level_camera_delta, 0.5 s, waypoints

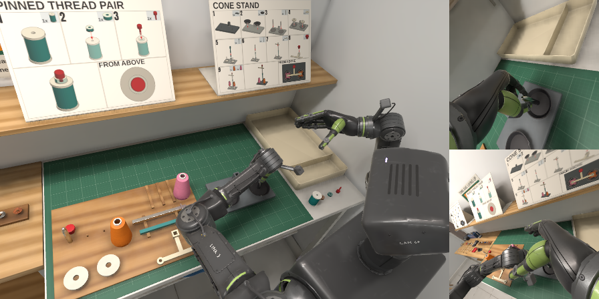R 328 499 609, -82 42 -38, -42 0 91, 96, tips 15 -12 123, 21 106 124, 4 106 125, -13 107 122, -28 104 102. L 258 786 664, -1 100 0, -22 0 -98, 6, tips 16 -31 124, 16 -59 125, 7 -45 69, -10 -42 61, -22 -41 56. Base. Camera 1681, 10 70 71, 99 -14 0

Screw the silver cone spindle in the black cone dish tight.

R500500500500500500500t500500500i500500500m500500500r500500500l500500500 L500500500500500500494t498486497i503515496m500500499l500500499 B500500500
